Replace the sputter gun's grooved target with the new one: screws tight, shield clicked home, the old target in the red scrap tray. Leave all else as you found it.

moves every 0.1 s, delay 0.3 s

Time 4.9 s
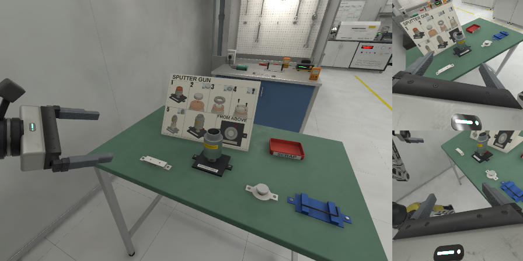C531 R555554277439553559573508568110e608585209 L450555333570537561549539422110e405595261 E527531

hold
R500497500 L500497500
R500490500e501490501 L500490500e499490501
R500483500e500483500 L500483500e500482500
R500480500e499479499 L500479500e501479499
R500483500e498482498 L500483500e502482498
R500490500e499489498 L500490500e502489498
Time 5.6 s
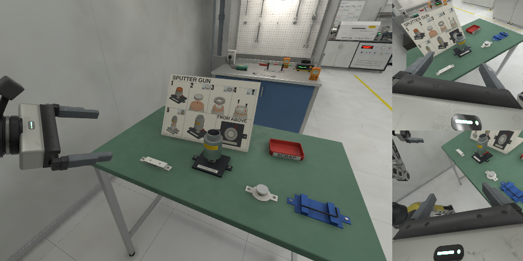C532 R555554277439554559573508568110e609585210 L450554333570537561549539422110e404596261 E527531

hold
hold
R500499500
hold
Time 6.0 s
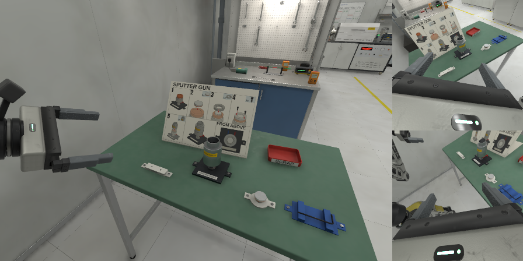C531 R555555277439554559573508568110e608585209 L450555333570537561549539422110e405596261 E527531

hold
B504500505
B515500517
B530501533
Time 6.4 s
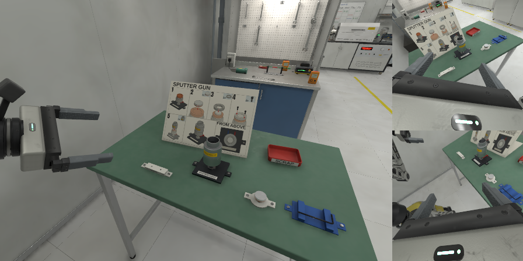C531 R555554277439553559573508568110e608585209 L450555333570537561549539422110e405595261 E527531

L500501503 B544502548
R500501503 B553503559
B558503566
R499500501 B559503567
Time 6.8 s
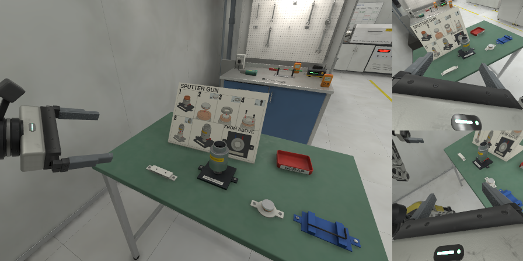C531 R555554277439553559573508568110e607585206 L450555333570537562549539422110e404595261 E527531

B555503562
B547503553
B536502541
B522501525
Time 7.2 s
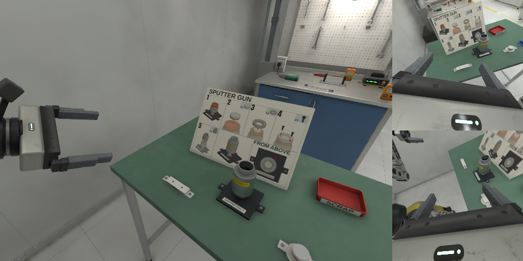C532 R555555277439554558573508568110e606585204 L449555333570537561549539422110e404595260 E527531

R500499498 L500499498
R500499497 L501499498
L500499498
hold
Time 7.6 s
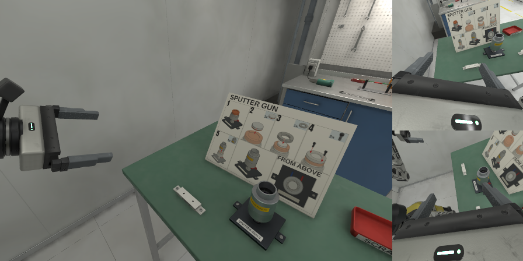C532 R555555277439554558573508568110e608585208 L449555333570537561549538421110e404595260 E527531

hold
hold
hold
E496502
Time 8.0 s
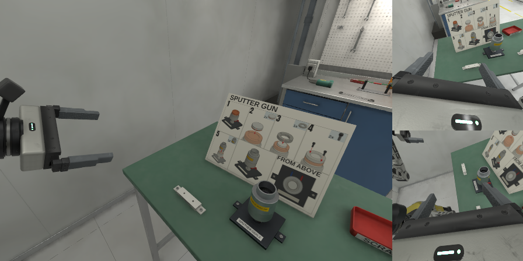C531 R555554277439553559573508568110e608585209 L450555333570537561549539422110e405595261 E527531

E477510
E446522
E412535
E390544
E385547
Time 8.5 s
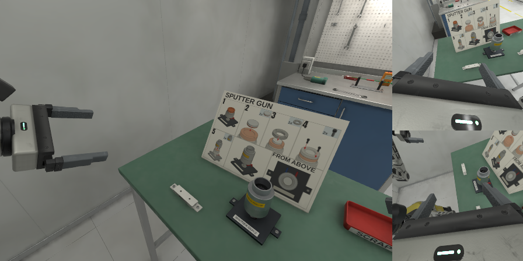C533 R552554279436553556569508572110e609584215 L445554331567537565552539424110e403595256 E524532

E400541
E432528
hold
hold
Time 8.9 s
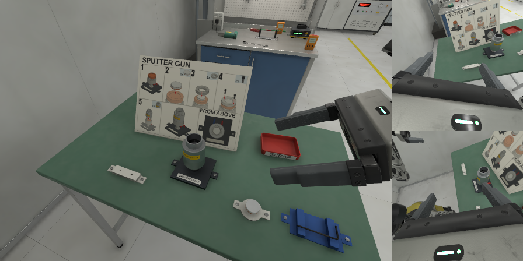C542 R529551296420553528537508592110e606581258 L410551303538537585577539449110e399592219 E502541

hold
hold
hold
hold
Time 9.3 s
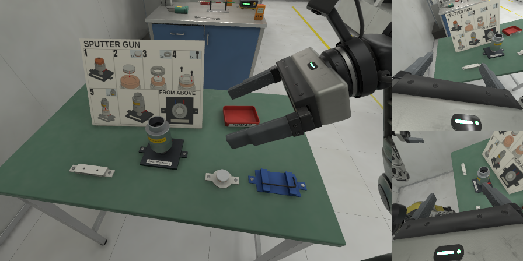C547 R513549302416553508515508599110e596579283 L395549281517537591587539469110e405590197 E488547

R512510504500500497460 L509493511504503497465
R525521507500499493500 L518485523508507494500
R539533507500499489500 L528477534512511491500
R547540505500499486500 L535472541515514489500
R551544503500499484500e526495457 L540469543517515488500
R551544502500499484500e527488456 L542468541516515488500
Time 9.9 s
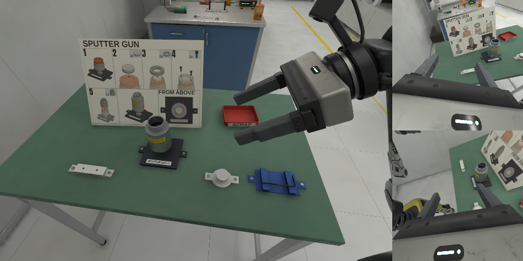C547 R518553304418557508514507599074e599580278 L399546286522531593587537467075e403590200 E488547

R552544503500499484500e523486459 L545467538515515488500
R552544504500499484500e520483462 L547467535514515489500e503502549
R551545505500499484500e514486469 L549468532513514490500e509501552
R547546506500499484500e511487474 L550468529512514491500e512499552
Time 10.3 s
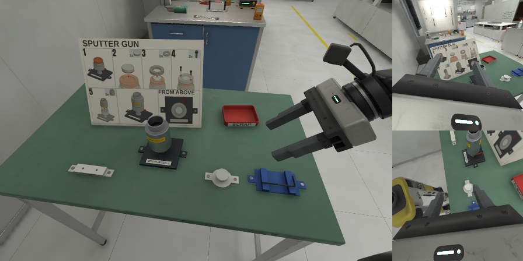C547 R536568305430571507514505599070e609579260 L413535302543508590585531457075e399590214 E488547

R532549505500499487500e508488481 L551469525510514492500e516497551
R517549505500499491500e504495487 L549471522509513493500
R503542503500500495500 L540476517508510494500
R494531502 L528483512505507496500
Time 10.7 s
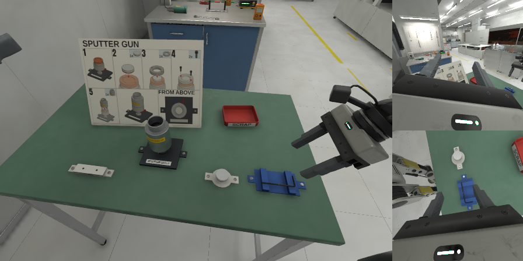C547 R560590307450587505513501599070e616573246 L436520318562481576578528444075e401590236 E488547

R494516501 L514491506503504498500
hold
R499500500 L500500500
hold
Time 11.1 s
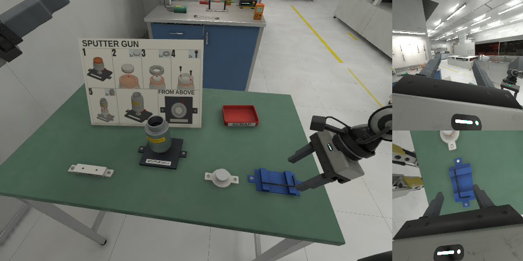C547 R563608309458590505512501599070e616573242 L453509325571468563571528435075e408588253 E488547

hold
hold
L500499502501498501500
L499498505503496502500
L499496507505494503500
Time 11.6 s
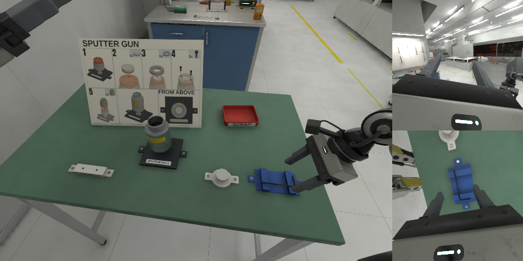C547 R562609309458591505513500599070e616573242 L454509326571466561570529434075e410588254 E488547

L498495509506492504500e497496503
L497493510507490505500e496495503
L496491511509488506500e496494504
L496489512512487507500e496494505
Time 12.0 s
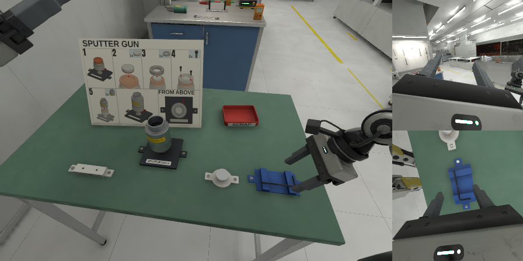C547 R562609309458591505513500599070e616573242 L454508328569466564572533440075e410588255 E488547

L496487512514485509500e496494506
L496484510516483510500e496493506
L497481508518482512500e496492507
L498479505520482513500e496491507
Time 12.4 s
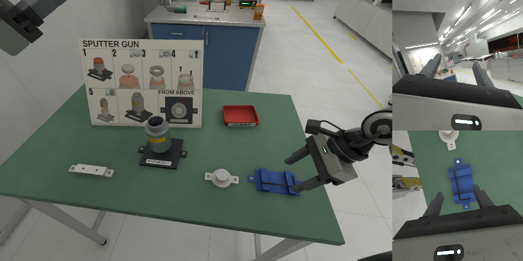C547 R562609309458591505513500599070e616573242 L452504333561462570578547458075e408586257 E488547

L500477502522481514500e495490507
L503474498525480516500e495489508
L507473493527480518500e495489508
L511474487529480519500e494488508
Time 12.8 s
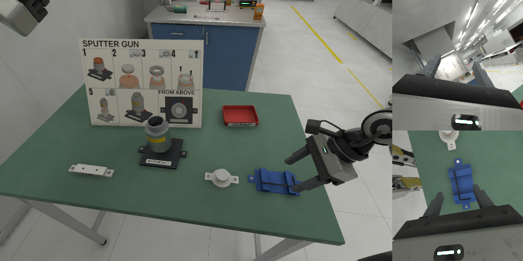C547 R562609309458591505513500599070e616573242 L451496336549453573574567493075e406582260 E488547

L516475482531480520500e494488508
L522477477533480522500e494486508
L529481473535481524500
L535488469537482526500
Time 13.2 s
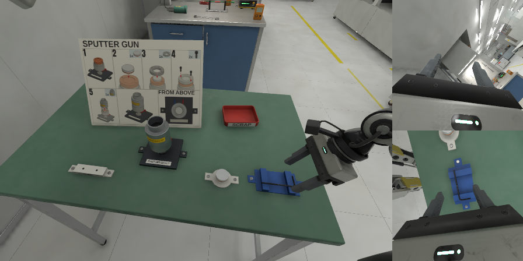C547 R562609309458591505513500599070e616573242 L453487334543439566554576535075e404577263 E488547

L540497467538483527500
L544506466538485528500e493485506
L547516467539487529500e495485506
L548528470539488531500e494484505
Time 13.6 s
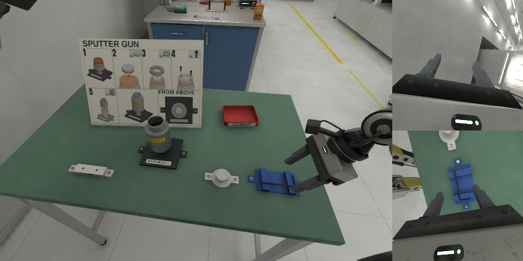C547 R562609309458591505513500599070e616573242 L466477322552425541507552585075e401571267 E488547

L546539473540489531500e493483504
L543549478539491532500e494483505
L538557484539493534500e494483505
L531565491538495535500e497483506
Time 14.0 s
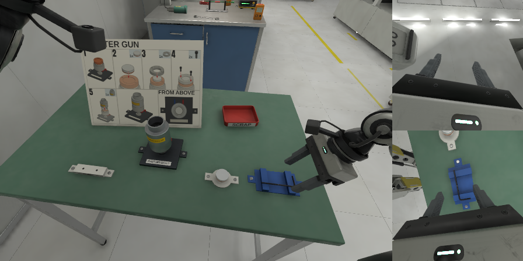C547 R562609309458591505513500599070e616573242 L486484308577438513477492597075e399565269 E488547

L524570497537498535500e497484506
L516573503536500536500e499485507
L508573509534501536500e501485508
L499571515532502536500e502485508
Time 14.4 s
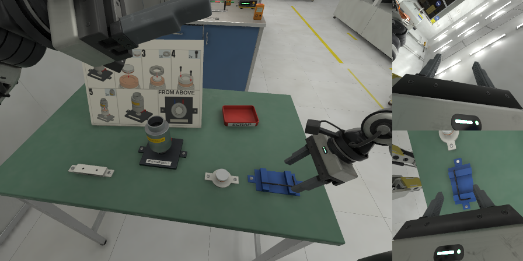C547 R562609309458591505513500599070e616573242 L502507301598479497487430571075e397559271 E488547

L489567519530503536500e503486508
L481561523527504536500e504487508
L475554526524504535500e504487508
L470545527521503533500e504487507
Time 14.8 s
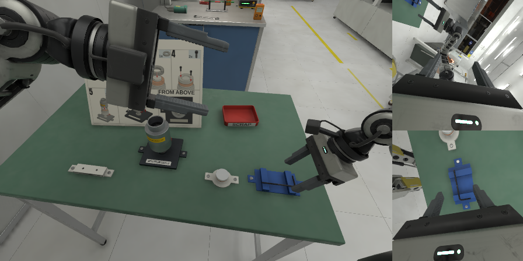C547 R562609309458591505513500599070e616573242 L506539304594533499532409527075e397553274 E488547

L467536526518502531500e502489505
L466528525516502529500e503489505
L466521524514502527500e502492504
L467516522512501524500e503492504
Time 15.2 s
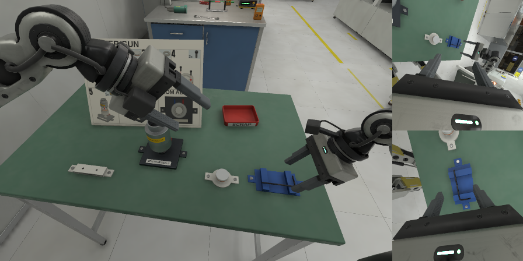C547 R562609309458591505513500599070e616573242 L496562315567573514574433493075e399547277 E488547

L470511519510501521500e502493503
L474506516508500518500e502493503
L479503513507500515500e503495503
L483502509505500512500
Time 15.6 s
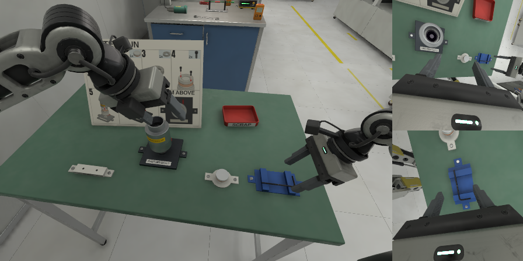C547 R562609309458591505513500599070e616573242 L482572325534589530593470480075e400544279 E488547

L487501506504500509500
L492500504502500505500
L497500502501500502500
hold
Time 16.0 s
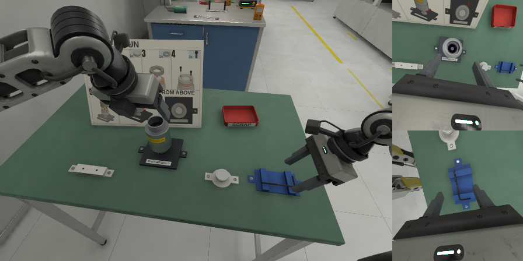C547 R562609309458591505513500599070e616573242 L473574330515591539597493478075e401542280 E488547

hold
hold
hold
hold
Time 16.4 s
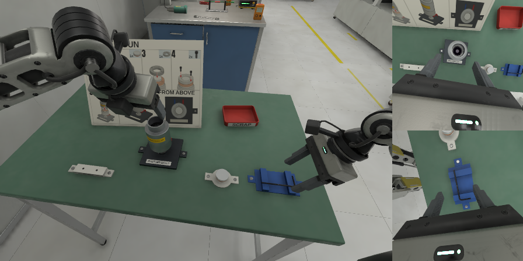C547 R562609309458591505513500599070e616573242 L470574332509591541598500478075e401541280 E488547

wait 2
L501507502
L502514505
L502517507
L501515507
hold
L500502501500499500500
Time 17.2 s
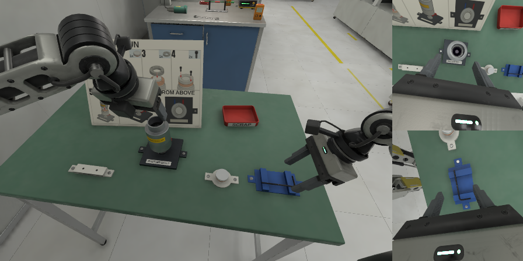C547 R562609309458591505513500599070e616573242 L470577333510591541598500478075e401542280 E488547

hold
L500500500
R499502500500500500460 L500501500500500500487
R495508500500500500460 L501507503
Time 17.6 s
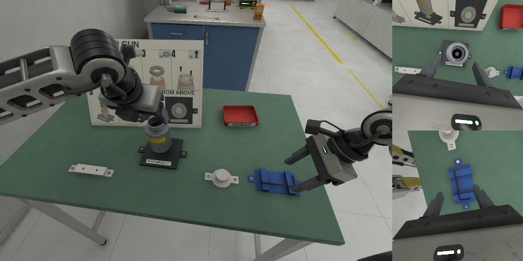C547 R562609309458591505513500599070e616573242 L471581335509591541598500478075e402544280 E488547

R490516500500501500460 L502514506
R486522500500501500485 L502519508
R486524500 L502520508
R489521500 L502517508
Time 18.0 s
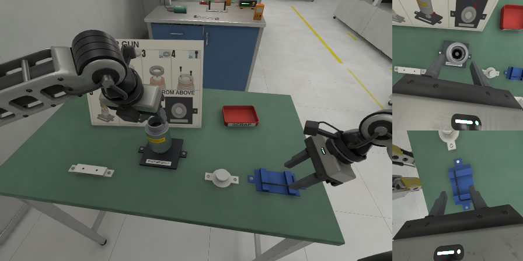C547 R561611309458591505513500599037e615574242 L471582335509591541598500479062e402545281 E488547

R492517500 L501515506
R495510501 L501509503
hold
hold
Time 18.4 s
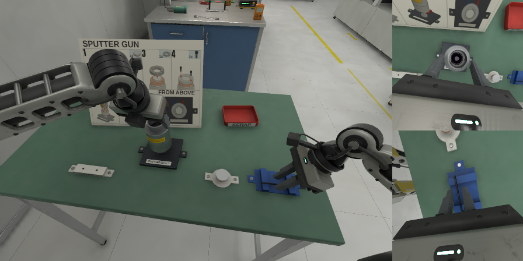C547 R556620309458591505513500599022e613577243 L472590339509591541598500479062e404548281 E488547

R500500499
hold
hold
hold
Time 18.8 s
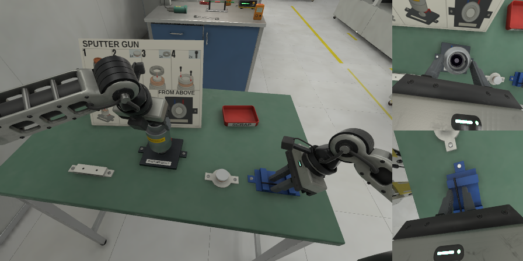C547 R555623309458591506513500599022e612578243 L472593339509591541598500479062e405549281 E488547

R500500499
hold
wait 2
R500500500500500500478 L500500500500500501460
L500500500500500501460
